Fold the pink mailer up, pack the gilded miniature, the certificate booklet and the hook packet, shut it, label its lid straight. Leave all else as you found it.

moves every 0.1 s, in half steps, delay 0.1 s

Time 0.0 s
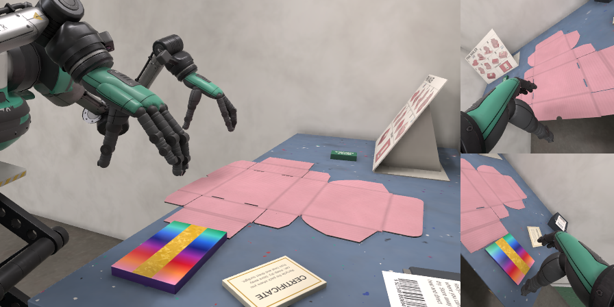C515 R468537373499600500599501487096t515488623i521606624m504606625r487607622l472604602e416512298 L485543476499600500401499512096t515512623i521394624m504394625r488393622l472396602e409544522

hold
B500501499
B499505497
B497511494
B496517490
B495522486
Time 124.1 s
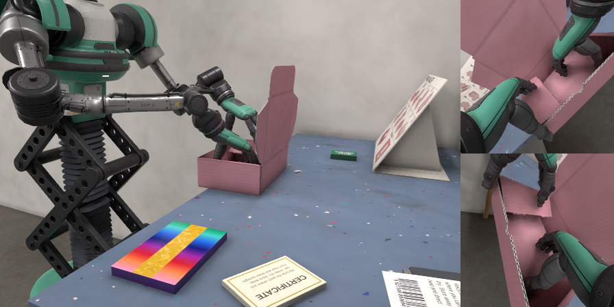C515 R502574470501600499593500538071t515504624i521589625m504590625r488589622l473592608e400521436 L509561505513599500420511559096t515509624i521398625m504394625r487395621l472397603e453539595

L500516518488524497500t500487500i500512500m500513500r500512500
L501518522484534497500t499501501i500511500m500513501r500513500l500505502
Rt502513500m500498501 L505520527484542497500i500511499m500513500r500514501l500506503
Rt501506500i500498500m500498500 L508520526487546499500i500511500m500512500r500514501l500510503
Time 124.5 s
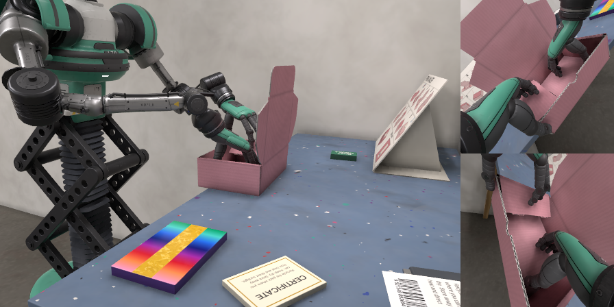C515 R502574470501600499593500538070t515505625i521590625m504590626r488589622l473592608e400521436 L509562508516598487434520573077t516501625i521414626m504405625r487404621l473405607e451539605

Rt500508500i500495500 L512520521491550500500i500511500m500512500r500514501l500514502
Rt500512500i500494500m500497499 L517518517495554502500t500502499i500505500m500512500l500515501
Rt500511500i500496500m500497500 L524516511496558503500t500501500i500501500m500500501r500501500l500507500
Rt500509500i500498500m500498500 L531512505499560502500t500493501i500501500m500499500r500501500
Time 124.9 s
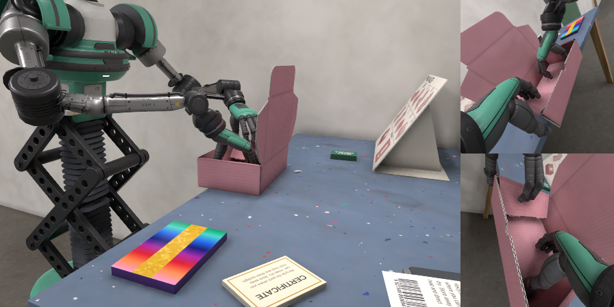C515 R502574470501600499593500538070t515503624i521587625m504589625r488589622l473592608e400521436 L510563511512596476462526589069t515504625i521425625m504416625r487411622l473419609e456531616

Rt501507500i500499500m500499500 L534512498501558503500r500501500
Rt501506500 L536510490503556504500i500503500m500502499r500501500
Rt501505501i500500501m500500501 L533506487504554502500t500497500r500501500
Rt501504501 L529504485506550501500r500501500
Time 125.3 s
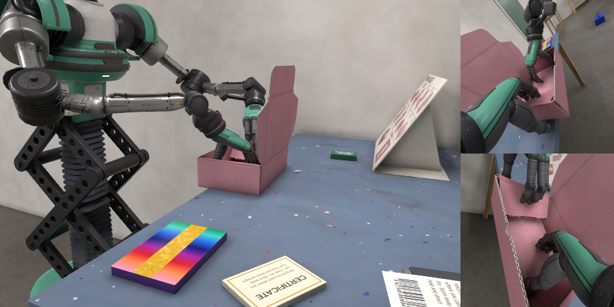C515 R502575470501600499593500538070t514503624i521587625m504588625r488589622l473592608e400521436 L515564510498596473508527596063t515498626i522424625m504415625r487413622l473421609e465525610

L524508487508540502500t500498500i499504499m500501500
Ri500501500 L518512491509528500500m500502500
Rt501503500 L511516494511514496500i499504500r500501500
Ri500502500 L508520497513504495500m500501500
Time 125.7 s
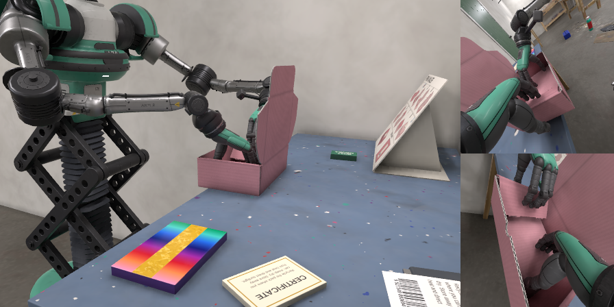C515 R502574470501600499593499538070t514503624i521587626m504588625r488589622l473592608e400521436 L518565508492597479533523592060t515496626i521425625m504417625r487414622l473421609e472520595

L505522498515498496500r500501500
L505522498518498495500
L506520501518500495500t500498499i500504499m500501500r500501500
L506518501516500494500
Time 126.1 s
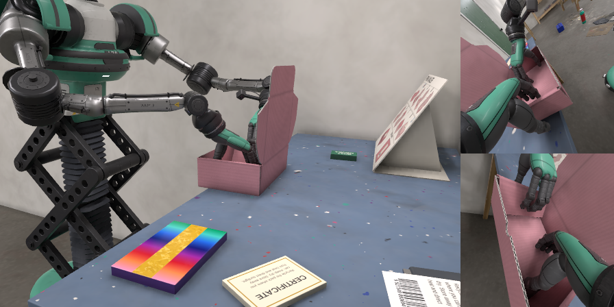C515 R502574470501600499593499538070t514503624i521587626m504588625r488589622l473592608e400521436 L519568508495599489534511593059t515496626i521426625m504417625r487415622l473421609e473519592

L506514501513498495500t500498500
L504510500511498496500t500497500i500505500m500503500r500501500
L504508500t500497500i500505500m500504500
Li500505500
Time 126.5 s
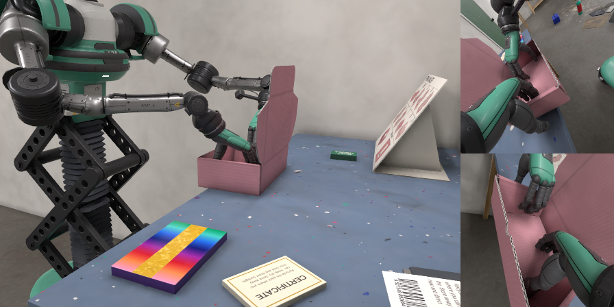C515 R502574470501600499593499538070t514503624i521587626m504588625r488589622l473592608e400521436 L519569509499600498534502594053t515492625i521429625m504420625r487416622l473421609e474517591

Lt500496500i500506500m500503500r500501500
Lt500494499i500507499m500504499
Lt500492499i500508499m500505500r500501500
Lt501490499i500510499m500507500r500502500
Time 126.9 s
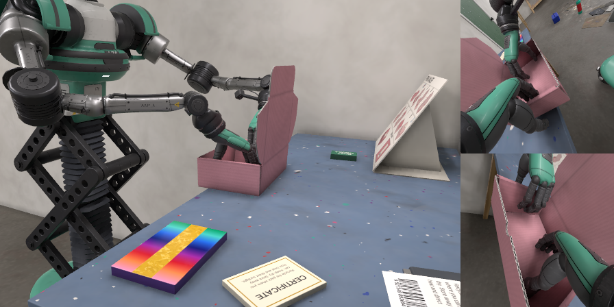C515 R502574470501600499593499538070t515503624i521587626m504588625r488589622l473592608e400521436 L519569509499600498534502594046t515488625i521432625m504423625r488417622l473421609e474517591

Lt501490499i500512498m500507500
L504506500t501490498i500514497m500507499r500502500
Lt500490498i499516497m500507499r500502500
L505510503t500491498i499516496m500506499r500502500
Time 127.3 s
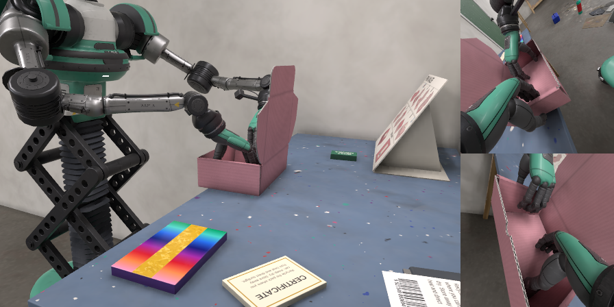C515 R502574470501600500593499538070t515503624i521587626m504588625r488589622l473592608e400521436 L519569508499600498534503594026t516475623i522436626m504432624r488419622l473421609e474517590

L506512505503500499500t500492498i499517496m500506499r500502500
L506514507t500492498i499517495r500503500
L506516507504500500500t501491498l500501500
L506520507t501490498i499517495r500503500
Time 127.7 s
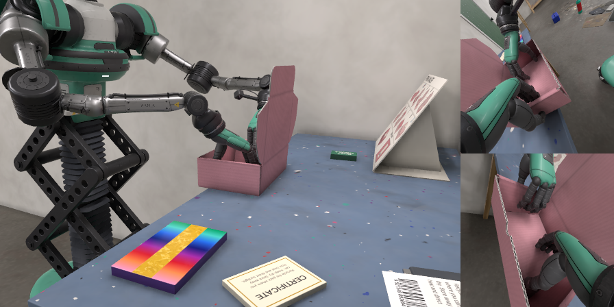C515 R502574470501600499593499538070t515503624i521587626m504589625r488589622l473592608e400521436 L519569508500600498534502594020t516472622i521438626m504436624r488421622l473421609e474517590

L507522508504500500500t501489497i499518494m500504499r500503499
L507524510t501487497r500503499
L507526510506500501500t501486496i499519493r500503500l500501500
L507528510t501485496m500505499
Li499520493r500502500
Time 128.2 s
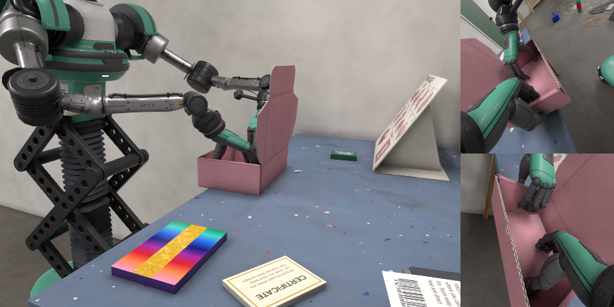C515 R502574470501600499593499538070t515503624i521588626m504589625r488589622l473592608e400521436 L519569508500600498534502594019t515472623i521439626m504437624r488425621l473422609e474517590

L507528510504500500500t502483495r500503500l499501500
Lt502482494i499520492m500505498r500503499
hold
Lt502480493i499521492m500506498r500503500l500502500
hold
L506528511t502478492i497522491r500502500
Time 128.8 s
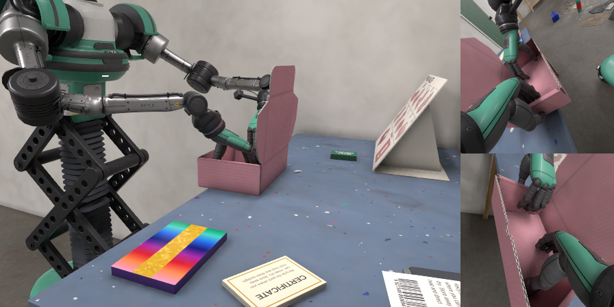C515 R502574470501600499593499538070t514503624i521588626m504589625r488589622l473592608e400521436 L519570508500600499534501594019t516472623i522439626m504438624r488429621l472423609e474517590

Lt502477492i497523491r500503500l500502500
L506528511504500502500t502476492m501507498r500503500
L509528513502500501500t503475491i500524490r500503500l500502500
L507528514501500503500t503474490i497525490r500503499l500502500
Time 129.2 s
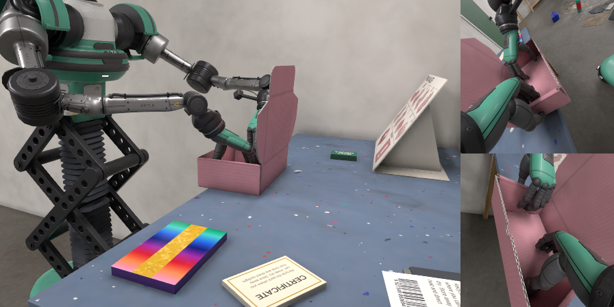C515 R502574470501600499593499538070t514503624i521588626m504589625r488589622l473592608e400521436 L519570508500600499534501594018t516472622i523439626m504437624r488433621l473426609e474517590

L506528516501500503500t502473490m500508497r500503499l500502500
L507528514501500503500t503473489i498526489r500503499l500502500
L512528512502500501500
L512528512502500501500t505472488i503528488m500510496l500502500
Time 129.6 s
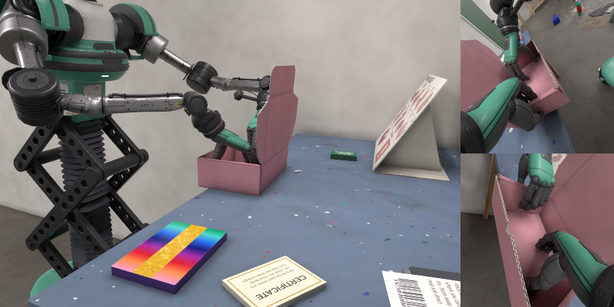C515 R502574470501600499593499538070t514504624i521588626m504590625r488589622l473592608e400521436 L518570509499600496534504594018t513470622i517438626m504437625r488436620l473428609e474518591

hold
Lt503471488i496529487r500503500l500502500
hold
Ll500502500
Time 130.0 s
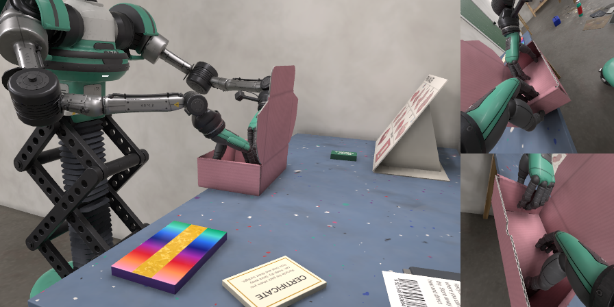C515 R502574470501600499593499538070t515504624i521588626m504589625r488589622l473592608e400521436 L519570508499600494535506594017t516469622i521438627m504436625r488436620l473430609e474518591

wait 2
L507528514504498502500r500504499l500502500
L507528514501498503500
L508526515498500504500
L508526515497500505500t503472488r501504499l500502500
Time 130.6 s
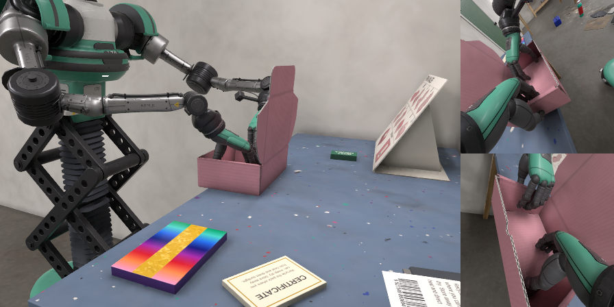C515 R502574470501600499593499538070t515503624i521588626m504589625r488589622l473592608e400521436 L519570508498600493534507594017t516469622i522438627m504436625r487436621l473433609e473518591

L507524514496500505500
L507522512494498504500
L506522511496498505500t503477490r500503500l500502500
L504516506496500503500t504476489i497529489m501512498
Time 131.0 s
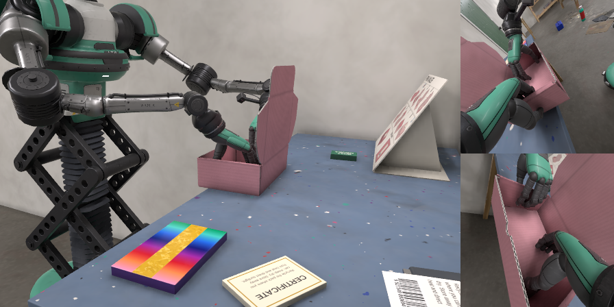C515 R502574470501600499593499538070t515503624i521587626m504588625r488589622l473592608e400521436 L520571510496599488534513593003t516461619i522444625m504441623r488439620l473434609e473520593

hold
Li497530487m501512496r500504499l500502500
hold
Lt504474488l500502500
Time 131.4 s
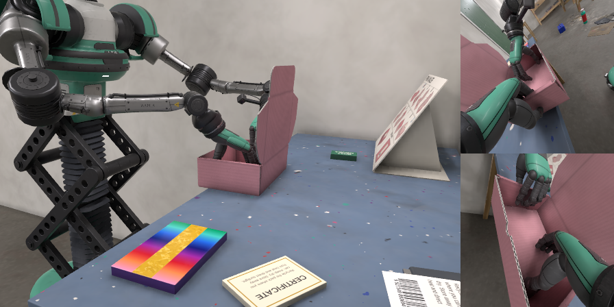C515 R502574470501600499593499538070t514503624i521587626m504589625r488589622l473592608e400521436 L519570510495599485534515593003t516462620i521445627m505443625r488440621l473437609e472520593

hold
L505520504506500501500t504474487l500502500
L503522504512500499500
L504524502518500495500
L503526499523500493500
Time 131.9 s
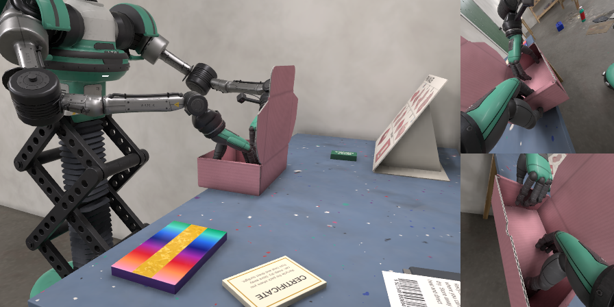C515 R502574470501600499593499538070t514503624i521587626m504589625r488589622l473592608e400521436 L519570510496599488534512593003t516462620i521445627m505443625r488441620l473439609e473519592

L501528498530498492500i497529486l500502499
L500532496533500491500
L500536496534500489500
L501538498534500489500
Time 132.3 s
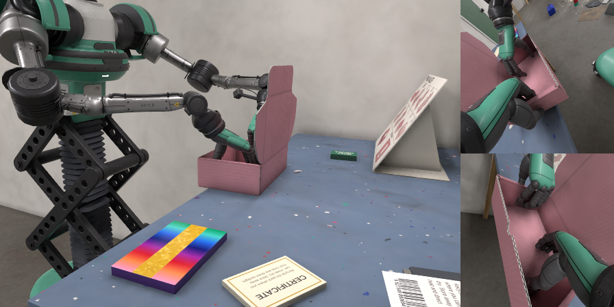C515 R502574470501600499593499538070t514503624i521588626m504589625r488589622l473592608e400521436 L519570509504600508534491594004t516465621i521447626m505445623r488443620l473441608e475516589

L501540498533500491500
L502542501532500493500
L503542504527500495500t504467484r500501500
L505540504520500496500
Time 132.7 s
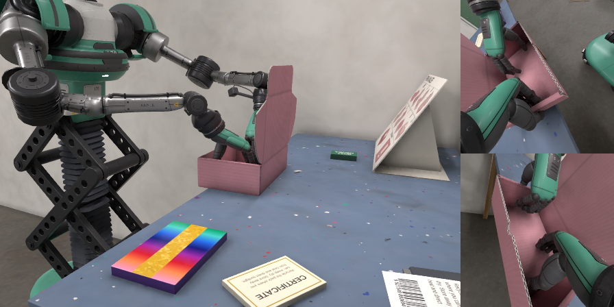C515 R502574470501600499593499538070t514504624i521588626m503589625r488589622l473592608e400521436 L519571508511595529532470590005t516470622i521451625m505449621r488443620l473441608e476513581

hold
L505536509507500499500
hold
hold
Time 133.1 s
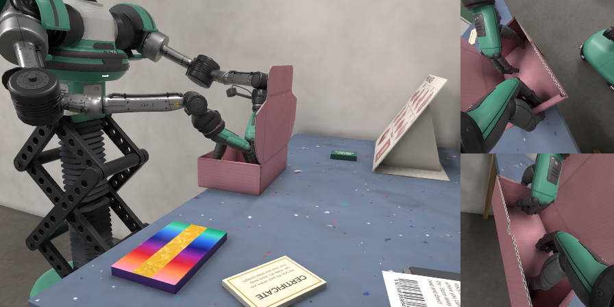C515 R502574470501600499593499538070t514504624i521588626m503589625r488589622l473592608e400521436 L519572508512594532532466588005t515471622i521451625m505449621r488444620l473441608e476512579

Lt502477493i498514494m500502500r500501500
L505532509t500496499i500502499m500501500r500501500
L505530509t500501500i499499500m500499500r500499500l500499500
L505524509505500503500t500501500i498498500m500498500r500497500l500498500
L507506508502500501500t500501500i499496501m500497500r500496500l500497500
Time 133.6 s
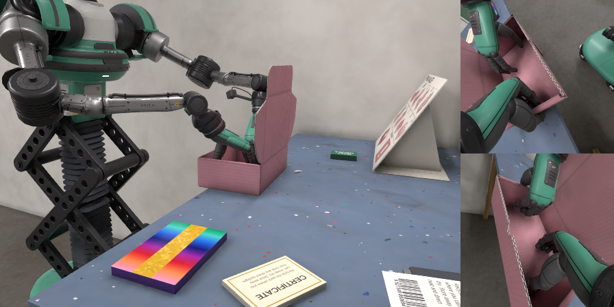C515 R502574470501600499593499538070t514503624i521588626m504589625r488589622l473592608e400521436 L519573508512594533532465588008t515472623i522450625m505449621r488445620l473441608e476512579

L507494508497500501500t500502500i500497500m500497500r500496500l500497500
L507478508489500504500t500507501i500489499m500491502r500492501l500492500
L507458508481500509500i500486497m500487503r500491501l499491501
L508440506471500511500t500503501i500479496m499485503r500492501l499492501e507494545
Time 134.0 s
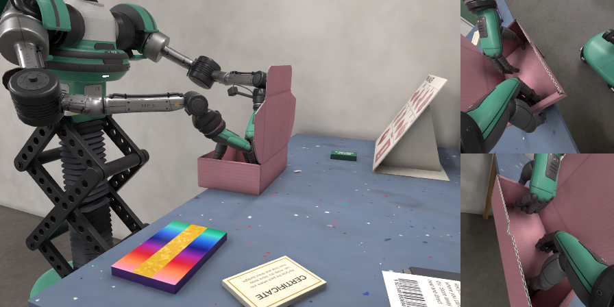C515 R502574470501600500593499538070t515503624i521587626m504588625r488589622l473592608e400521436 L519570509510596528533471590020t515477623i522442627m505442623r488437620l473435608e476513582

L508432506467500513500t500499501i499483498m499491502r500495501
L510438511470500512500t500496501i499495501
L512452517478500510500i500503502
L515476520486500507500i500506501
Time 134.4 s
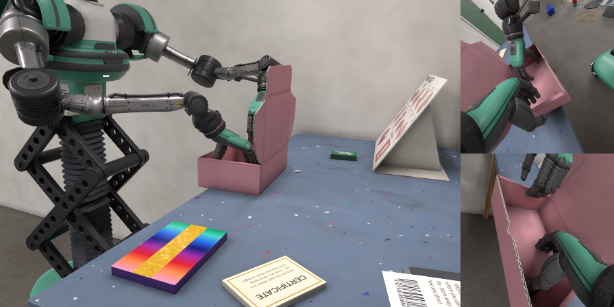C515 R502574470501600499593499538070t515502624i521587626m504588625r488589622l473592608e400521436 L520556511502600506534494594034t515477624i521426624m504430625r488431621l472429609e477512591

L515494520
L513512515
L510522507499498502500
L506528501
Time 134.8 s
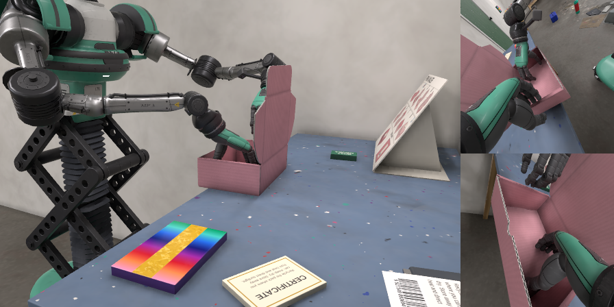C515 R502574470501600499593499538070t515502624i521587626m504588625r488589622l473592608e400521436 L521554515501600501534498594030t515476625i521431625m504430625r488431621l472429609e477512595

L504528500
L504536500i500499501
L505542503
L505546503i500497502
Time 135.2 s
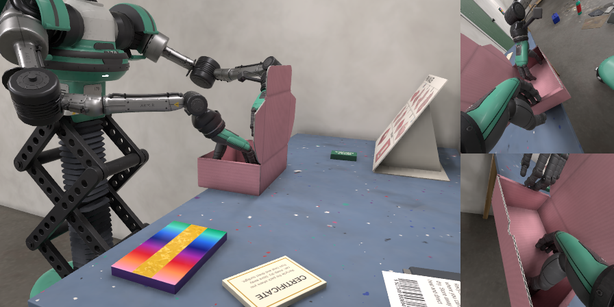C515 R502574470501600499593499538070t514504624i521588626m503589625r488589622l473592608e400521436 L521556514500600499534501594028t515476625i521433624m504432624r488431621l472429609e476513595

L506546505m500498502
L506548505i500495503m500497502
Li500494503m500496502
Li500493503
Li500491503m500495502
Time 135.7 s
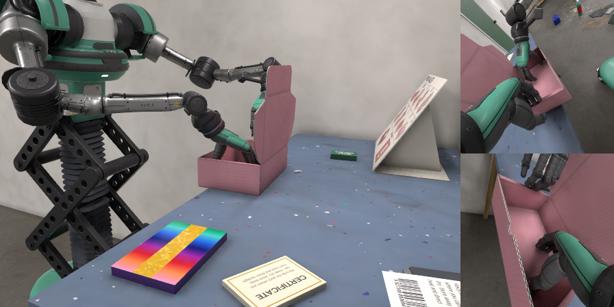C515 R502574470501600499593499538070t514504624i520588626m503590625r488589622l473592608e400521436 L521556514500600497534503594027t515476625i521435624m504433624r488431621l472429609e476514595

L506546505
L506538505i500490503m500494503
L506528505i500490503
L505508504i499490503
R497534496 L504486502507498499500i499491502
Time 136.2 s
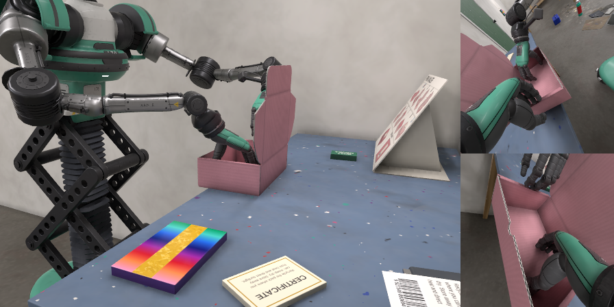C515 R502574470501600499593499538070t514504624i520588626m503589625r488589622l473592608e400521436 L522556514499600498534502594029t515476625i521432626m504430626r488431621l472429609e476513595

R495526496 L500466500505490498500i500496500
R495516497 L496452503503480499500i500505498m500501499
R496502498499502502500 L489456510500470500500i501506498m500503498e496492547
R501488503500508500500 L485466517500460500500i500505499e491494558
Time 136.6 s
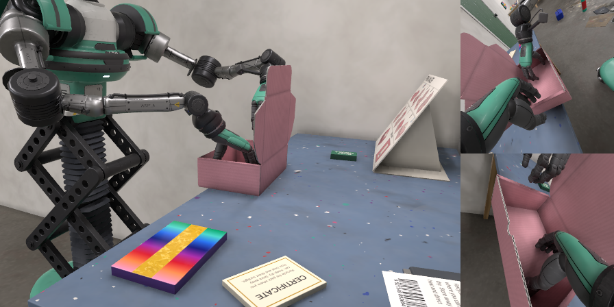C515 R502574470501600499593499538070t515503624i521588626m504589625r488589622l473592608e400521436 L521550515500600501527499596034t515476625i521426627m504427627r488431621l472429609e477512599

R510480511501520494500 L487476523498456499500m500502499
R517480521500530487500t500499501m500501500 L492482527496458500500
R521490532500540482500m500501500 L496488533494460499500
R525498536500546480500t500499500 L497494534494462499500
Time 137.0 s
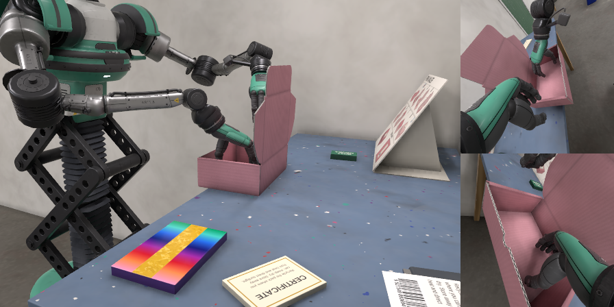C515 R504571472505600499597495525068t515505624i521589626m504589626r488589622l473592608e399522437 L519543520501600500497500600030t515476625i521430626m504430625r488431621l472429609e474512611

R528502540501550478500 L500496533494464499500
R529500538501550478500 L500496533494464499500
R530498534501546478500 L501496531494468499500
R532500526500542482500 L499496526496472500500
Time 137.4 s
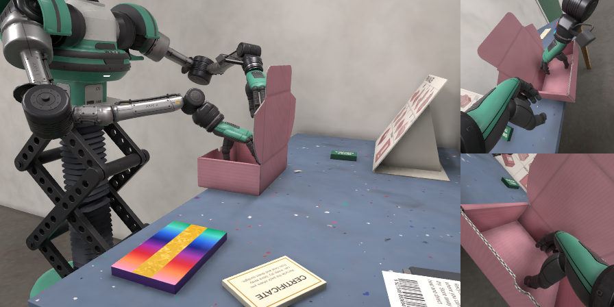C515 R510571479519598496598480491070t515504624i521589626m504590626r488589622l473592608e400531447 L519542527502600495469505595030t515476625i521431626m504430625r488431621l472429609e469512622

R536502512499532488500 L500498518498480499500
R540502499499522493500 L499500511498488499500
R544500487499514497500
R546500482498508499500
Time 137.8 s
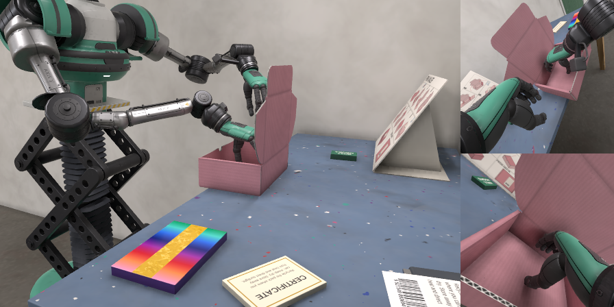C515 R518570482527596490590471468070t515504624i521589626m504589626r488589622l473592608e406535458 L519541531504600493455508589030t515476625i521431626m504430625r488431621l472429609e466511627

R545500479498506499500
R545500479500508500500e538480513
R542500480500508500500e538478513
R542500482500506500500
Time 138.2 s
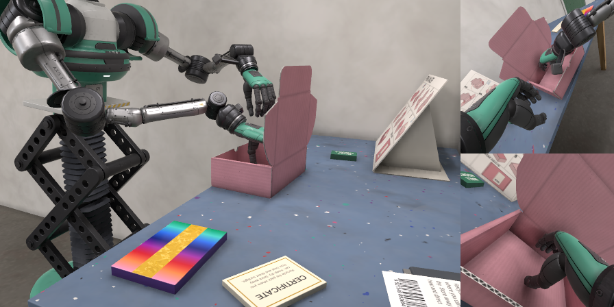C515 R528570478526596488588471462070t515504624i521589626m504589626r488589622l473592608e414531462 L519541531504600493455508589030t515476625i521431626m504430625r488431621l472429609e466511628

R531498486501506498500
R517494492
R499486497
R485476500499498502500
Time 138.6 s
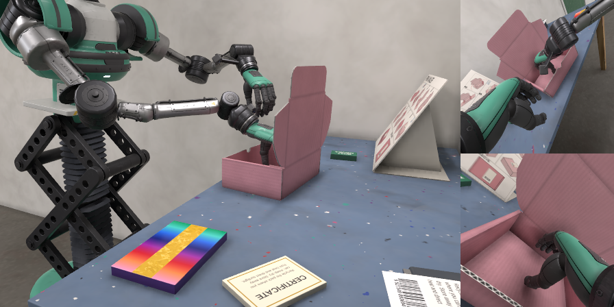C515 R535570475526596487586471459070t515504624i521589626m504589626r488589622l473592608e419528465 L519541531504600493455508589030t515476625i521431626m504430625r488431621l472429609e466511628

R472462494501492507500
R467446487504488511500
R464436474504482515500
R460430468505478518500
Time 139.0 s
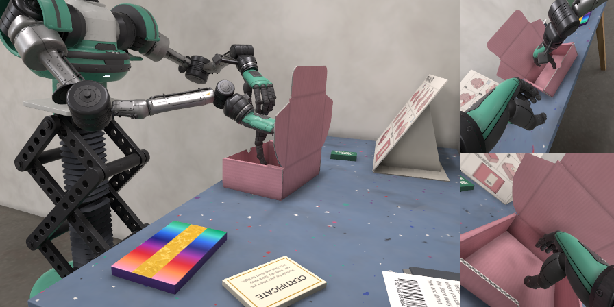C515 R530562474523597489589475463070t515504624i521589626m504590626r488589622l473592608e416528459 L519541531504600493455508589030t515476625i521431626m504430625r488431621l472429609e466511628

R461428466507476519500
R464434468506478516500e492468452
R474450475505484513500
R483468483504490511500
